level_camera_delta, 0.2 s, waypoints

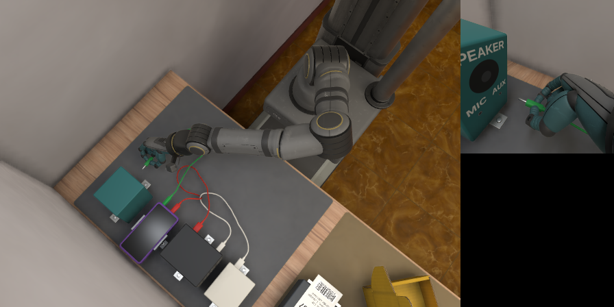R -211 1112 316, -34 85 -41, -77 0 64, 0, tips 15 31 90, 16 48 92, 6 37 53. Base. Camera 1158, 1 96 30, 100 -1 0

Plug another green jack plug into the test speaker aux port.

R495502492501502499501t501514492i503486491m500500500
